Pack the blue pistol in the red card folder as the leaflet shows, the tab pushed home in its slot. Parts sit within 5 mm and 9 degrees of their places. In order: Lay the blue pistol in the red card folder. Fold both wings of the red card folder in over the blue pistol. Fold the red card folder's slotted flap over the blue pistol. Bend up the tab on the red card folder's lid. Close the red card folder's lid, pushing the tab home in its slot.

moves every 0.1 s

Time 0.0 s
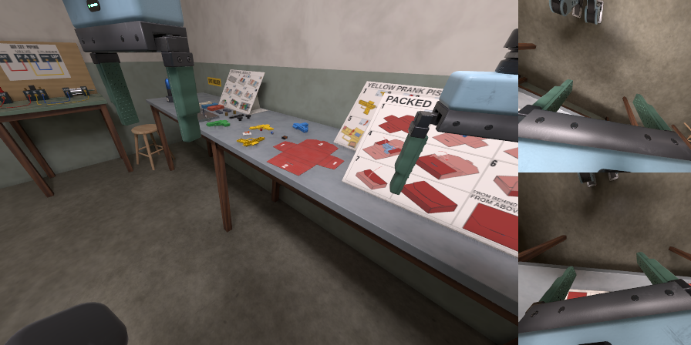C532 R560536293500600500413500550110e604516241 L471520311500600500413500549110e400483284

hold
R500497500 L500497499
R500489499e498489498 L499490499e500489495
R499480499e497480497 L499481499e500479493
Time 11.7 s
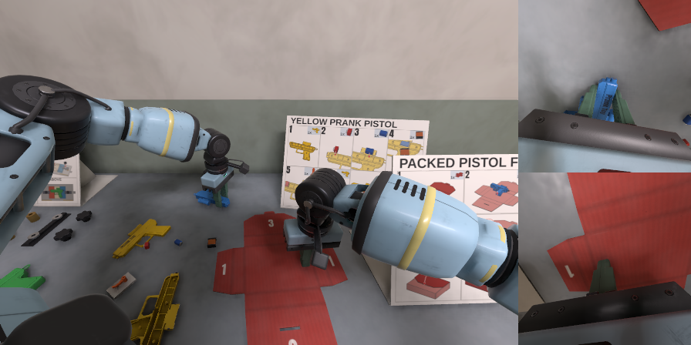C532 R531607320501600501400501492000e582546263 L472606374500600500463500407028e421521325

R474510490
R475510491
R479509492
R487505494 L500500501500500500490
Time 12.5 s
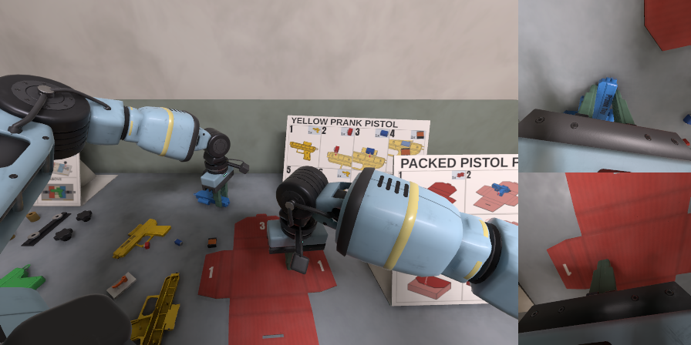C532 R522603316500600500400500492000e578545265 L472606374500600500463500407028e421521324

R501486500
R500492500
R499497500
R500499500
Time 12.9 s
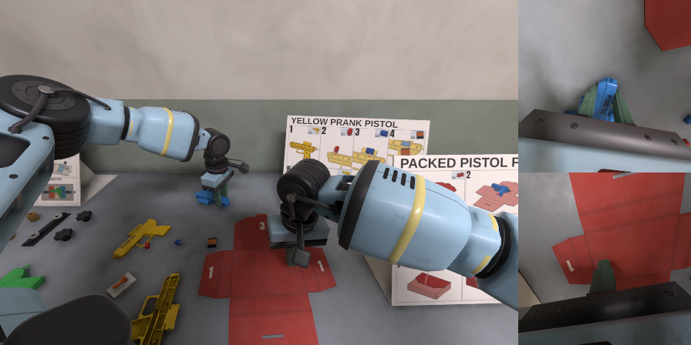C532 R522600316500600500400500492000e579543264 L472606374500600500463500407028e421521324

hold
hold
hold
R505500502 L500492499
R510499504 L501482498
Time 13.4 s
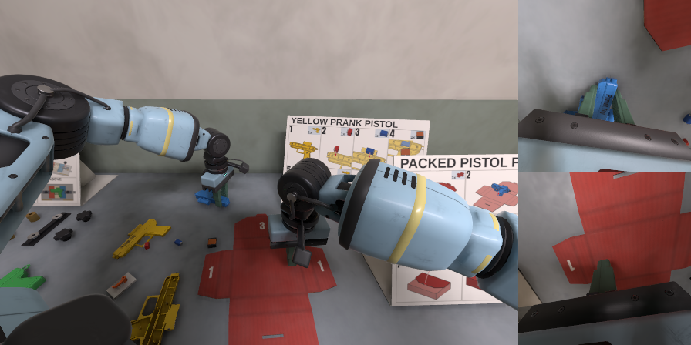C532 R523600316500600500400500492000e579543264 L472605374500600500463500407028e421520324

R515498506 L502471496500504500500
R517498507 L504467493500510500500
R520499508 L506472488500518500500
R523499509500501500500 L508481484499524501500
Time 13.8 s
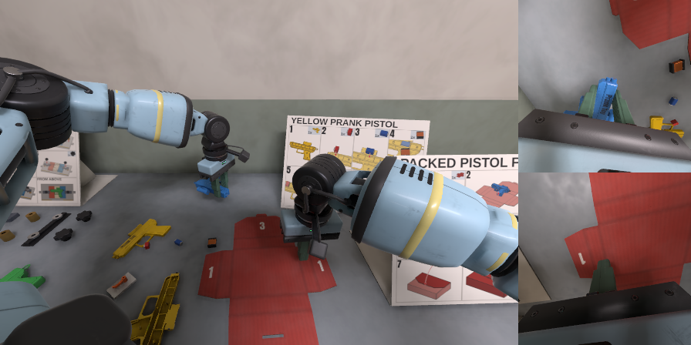C532 R530599319500600500400500492000e582543263 L474593371501600500450501414028e418515321

R524498509 L508490484499527501500
R525498510 L508494484500528500500
R524498510 L507498484500528500500
R522498509 L508500484499527500500
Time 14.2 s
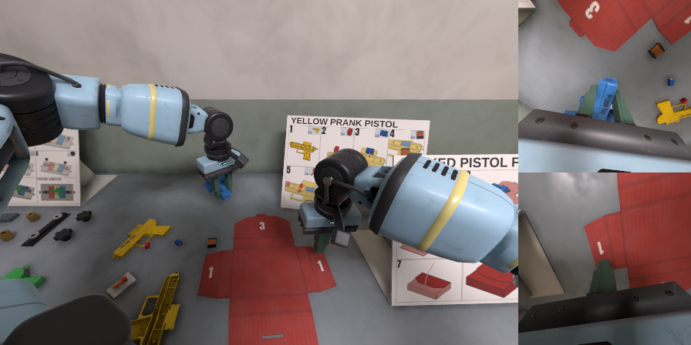C532 R540599323500600500400500493000e586543261 L477590365500600500422500437028e416513320

R519498507500501500500 L508501485499527500500
R517499507 L508502484500528500500
R513499505 L508501484500528499500
R510499504 L508501484500528499500
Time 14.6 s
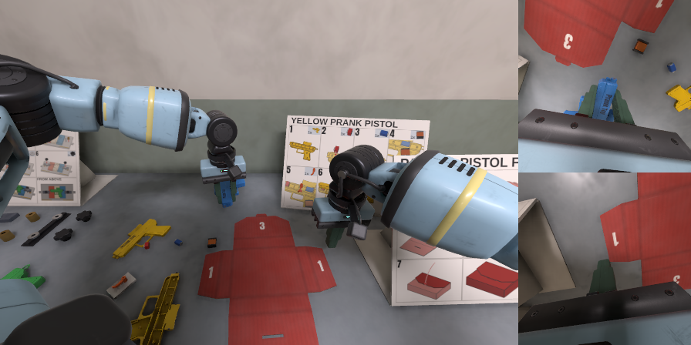C532 R548598326500600500400500493000e587543261 L481590357500600500402500479028e416514320

L507501484500527500500
R502500501 L507501484500527500500
L507501485499527500500
L508502484499528500500e500504502
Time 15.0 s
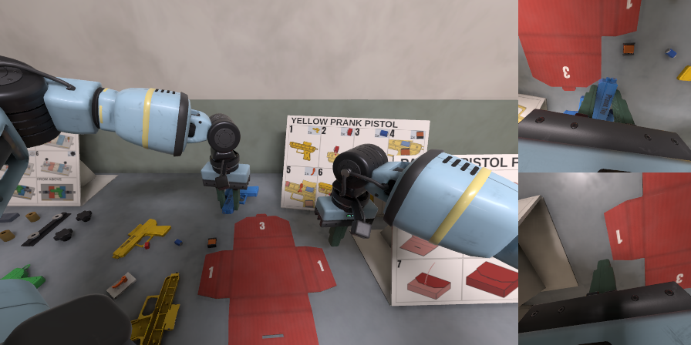C532 R549598327500600500400500493000e588543260 L483591351500600500401500514028e415514320

L508501484500528500500e501504502
L507501484500527500500e501502501
L508501485500527500500e502501501
L508501485500528500500e503502502
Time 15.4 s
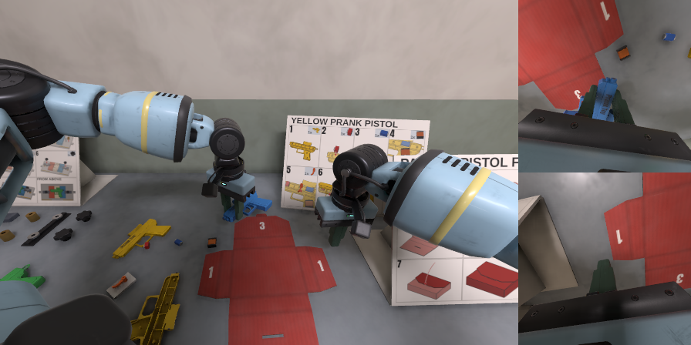C532 R550598327500600500400500493000e588543260 L487591343500600500418500557028e416515321

L508502484500528500500
L508502483500528500500
L509503482500528500500
L510505481500527500500
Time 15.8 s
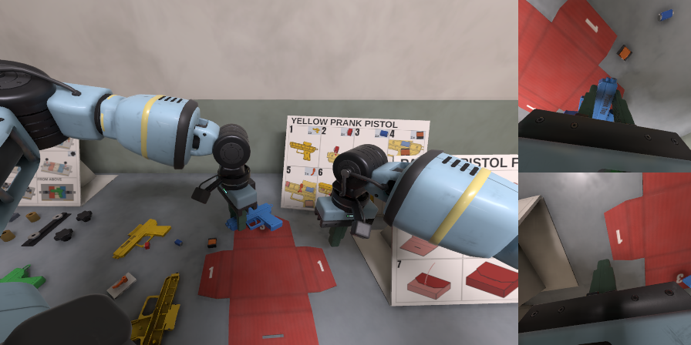C532 R550598327500600500400500493000e588543260 L491592336500600500449500586028e417516321

L510508478499527500500
L511511476499527500500
L513515474500523500500
L513518475500517500500
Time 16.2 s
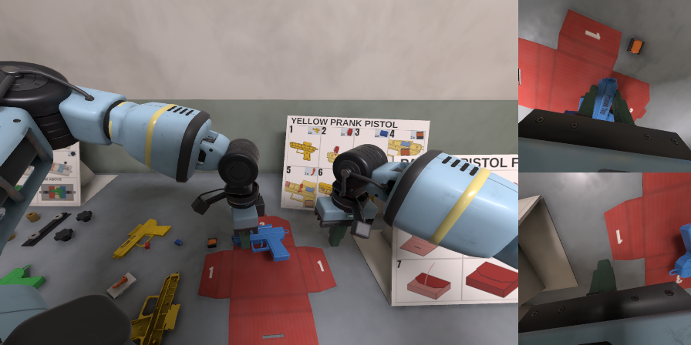C532 R550598327500600500400500493000e588543260 L495597326500600500485500599028e422516323

L509516480500509500500
L505511488500503499500
L503506494500501499500e503505502
hold
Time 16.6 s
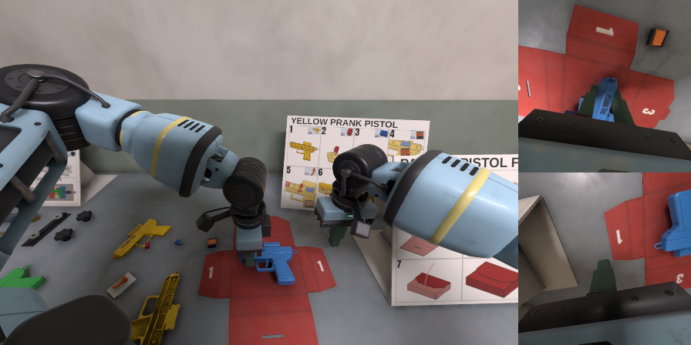C532 R550598327500600500400500493000e588543260 L498602320500600500494500600028e427517324

hold
L500500500
hold
L500500500
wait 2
L498503499
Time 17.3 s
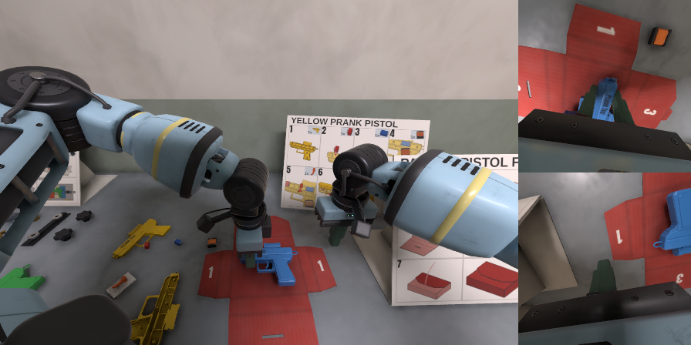C532 R549598327500600500400500493000e588542260 L498602319500600500494500600028e427518324

L496507498500499500500
L497508498
L498507499500499501518
hold
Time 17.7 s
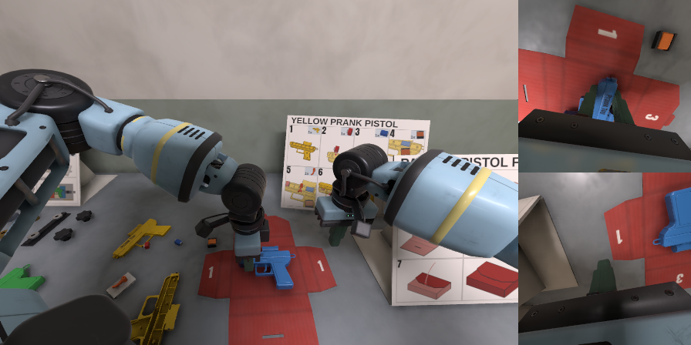C532 R550598327500600500400500493000e588542260 L497605319500600500493500600029e427519325

L500501500500500500500
hold
hold
hold
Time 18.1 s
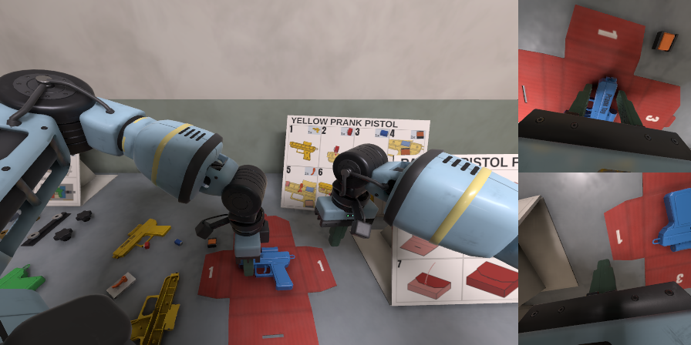C532 R550598327500600500400500493000e588542260 L497605319500600500493500600046e427519325

R500501500 L500491500
R500502500 L500482500500499500540
R499502500 L497477501500491499540
R499502500 L494478502499482499540
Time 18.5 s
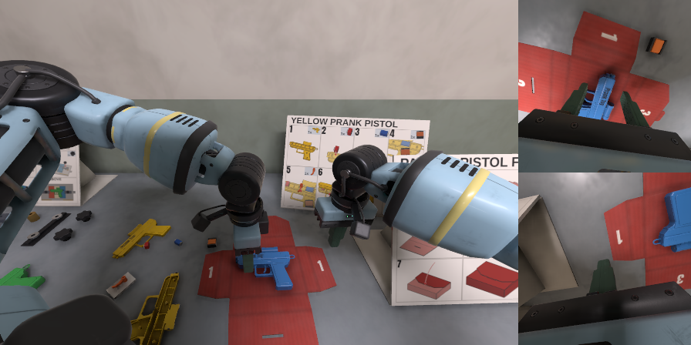C532 R549598327500600500400500493000e587543261 L496598319501600500484500599067e424516323

R500502500 L492485503499474499540
R500503500 L490493504499470499536e487499496
R500503500500501500500 L490499504499468499500
R499502500 L490501504499469499500
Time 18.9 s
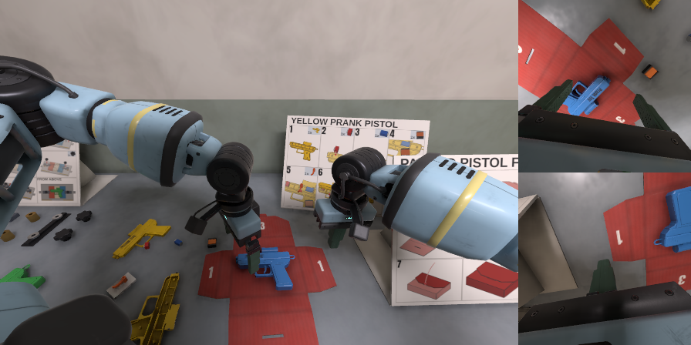C532 R549599327500600500400500494000e588543261 L492595321502600499443502582110e418514321

R500502500 L490501504499469499500
R500502500 L490501504499469499500
R500502500 L490502504499468499500
R499502500 L490502504499469499500
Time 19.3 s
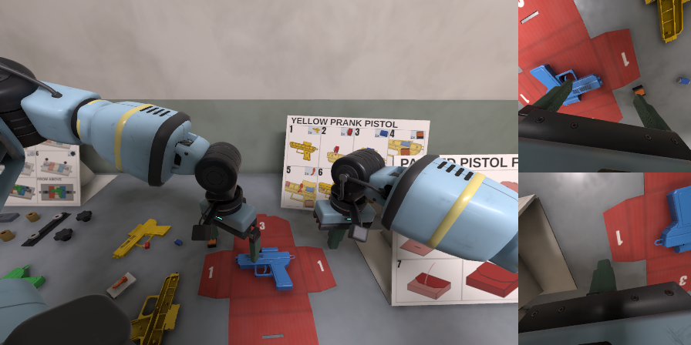C532 R549600327500600500400500494000e588544261 L488596323504600499412504547110e414514319

R500502500 L490502504499469499500e487504497
R500502500 L490502504499468499500
R500502500 L490504504499469499500
R500504500 L490506504499470499500
